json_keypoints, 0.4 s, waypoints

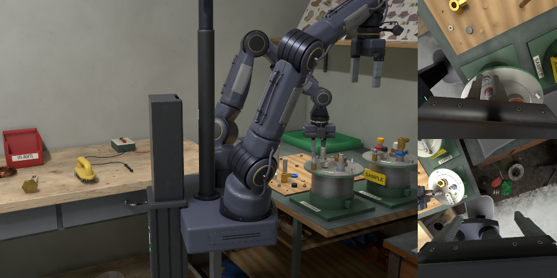R 413 -162 495, 0 0 -100, 0 -100 0, 110. L 433 163 175, 0 0 -100, 97 -25 0, 21. Base. Camera -293 -1360 655, 19 95 -25, 98 -20 -1
{"right": {"points": [413.1, -162.1, 615.3, 412.9, -97.2, 495.2, 412.8, -227.2, 495.3]}, "left": {"points": [432.7, 162.6, 295.1, 452.5, 157.7, 175.1, 412.7, 167.9, 175.1]}, "base": [0.0, 0.0, 0.000]}

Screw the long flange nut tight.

{"right": {"points": [413.0, -161.6, 615.3, 412.9, -96.7, 495.3, 412.8, -226.7, 495.4]}, "left": {"points": [432.6, 162.7, 295.3, 447.7, 176.0, 175.2, 416.4, 149.3, 175.4]}, "base": [0.1, 0.0, 0.000]}
